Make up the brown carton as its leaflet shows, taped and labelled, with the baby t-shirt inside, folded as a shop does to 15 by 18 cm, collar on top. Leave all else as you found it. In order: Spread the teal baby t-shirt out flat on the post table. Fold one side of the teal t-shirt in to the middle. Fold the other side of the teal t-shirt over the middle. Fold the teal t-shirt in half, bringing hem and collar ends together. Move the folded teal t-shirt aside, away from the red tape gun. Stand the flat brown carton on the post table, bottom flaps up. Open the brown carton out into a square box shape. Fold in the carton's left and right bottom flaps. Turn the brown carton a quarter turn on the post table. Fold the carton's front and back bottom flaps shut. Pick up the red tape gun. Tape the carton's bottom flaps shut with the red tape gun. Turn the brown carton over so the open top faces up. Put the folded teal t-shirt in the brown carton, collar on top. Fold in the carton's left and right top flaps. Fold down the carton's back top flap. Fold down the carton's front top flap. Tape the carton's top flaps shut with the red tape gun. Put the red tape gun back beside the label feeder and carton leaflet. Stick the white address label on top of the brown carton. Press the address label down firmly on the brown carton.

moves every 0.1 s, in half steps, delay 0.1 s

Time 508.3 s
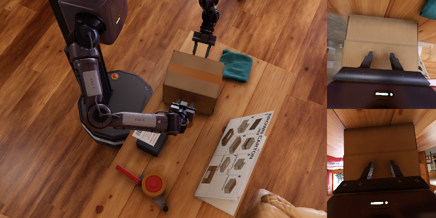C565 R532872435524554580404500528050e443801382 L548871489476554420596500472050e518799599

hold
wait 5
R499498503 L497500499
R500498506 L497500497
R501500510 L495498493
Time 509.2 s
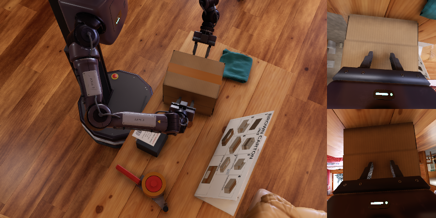C565 R532872435524554580404500529050e444801382 L547872489476554420596500471050e518799598

R500500513 L495498491
R500498513 L495498491
R500498513 L494498489
R501498515 L494498489
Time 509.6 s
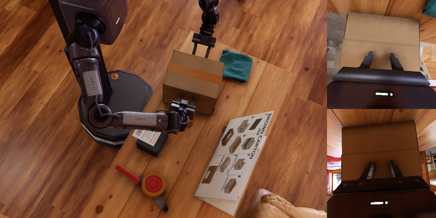C565 R532872437524554580404500529050e444801382 L547871487476554420596500471050e519799597

R501498516 L494498487e510498486
R502496518 L492496484
R503496520
L490496482
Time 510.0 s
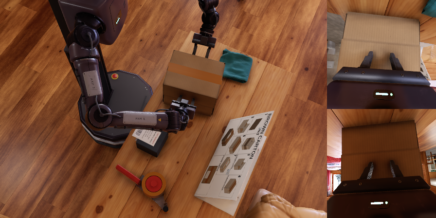C565 R532872437524555580404500529050e444801382 L547872487476555420596500472050e519798597

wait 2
R503496520 L488494483
R503494520 L488492485
R503490520 L490488484
R503486520 L490486484
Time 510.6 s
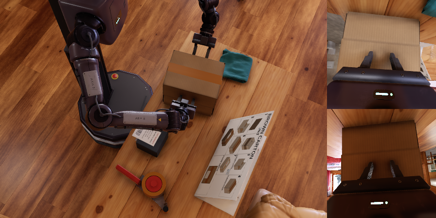C565 R532872437524556580404500529050e444801382 L547871487476555420596500472050e519798597

R502482518 L488482485
R502480518 L488480485
R502478518 L490478484
R500478519 L491476486
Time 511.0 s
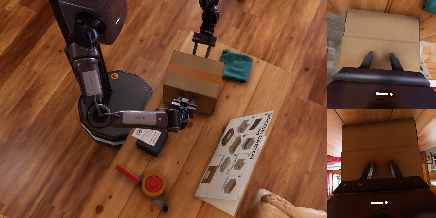C565 R532868437524555580404500529050e443800382 L547868487476555420596500472050e519797598

R500476519 L491474486
R502474518 L491474486
R502474518 L491472486
R502474518 L491472486
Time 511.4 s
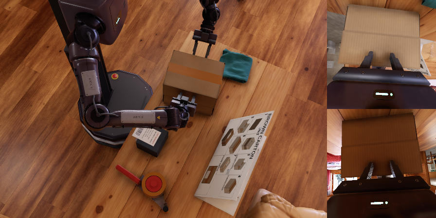C565 R532864437524555580404500529050e442798381 L547864487476555420596500472050e519795599

R502474518 L491472486497500499500
R500474519502500495500 L489472487497500497500
R500474519502500493500 L488474485494500496500
R502476518499500492500 L488476485494502494500
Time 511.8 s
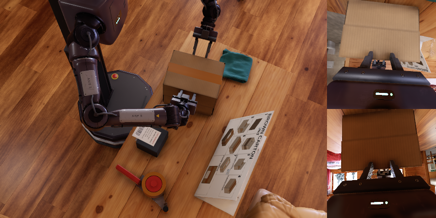C565 R532859437525555580404502529050e440797380 L547858487477555420596499472050e518793601

R502476518499500490500 L491478486495500491500
R502478518500500487500 L494478487495498491500
R501482516500500487500 L491480486492500490500
R501484516499500485500 L491482486491500486500
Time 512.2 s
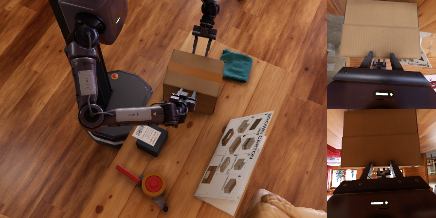C565 R532855437528555579404509528050e437795379 L547855487480555419595492471050e517792603

R503488516500502483500 L491488486493498486500
R502492518500502483500 L492490488491498486500
R501494516500502483500 L492492488491500486500
R501496516500500483500 L492496488490500484500
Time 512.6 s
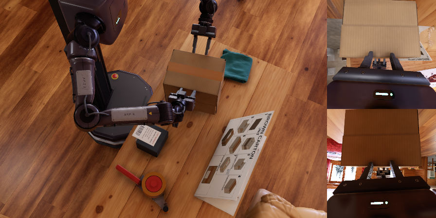C565 R532853437534553578406520527050e433794379 L547853487486553417594481471050e515792606

R501498516500500483500 L492498488490500484500
R501496516500502483500 L492498488492500488500
R501496516500502489500 L492496488493498492500
L490496489495498498500
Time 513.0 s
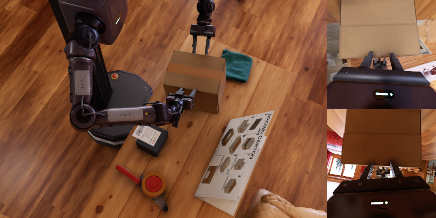C565 R532853437539551577408529527050e431794378 L547853486490551415591471471050e514793607

hold
hold
hold
R501498516 L492498488
